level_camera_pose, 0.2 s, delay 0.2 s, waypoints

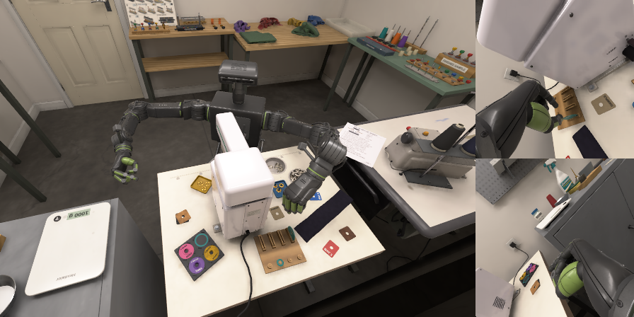R -357 659 495, 84 18 -51, -52 0 -86, 0, tips 21 44 80, 17 48 125, 6 44 74, -10 40 66, -22 39 60. L 209 621 358, 10 97 -23, 90 1 44, 6, tips 15 -32 124, 16 -62 125, 7 -44 74, -10 -40 66, -22 -39 60. Base. Camera 1515, 3 73 68, 100 -4 0
R411665374584518449448500414000t500500500i500500500m500500500r500500500l500500500 L552655340510597477590501544006t500500500i500500500m500500500r500500500l500500500 B500500500

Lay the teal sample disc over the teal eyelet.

R411665374584519449448500415000m500500501 L553658337510597477589501545006m500500501
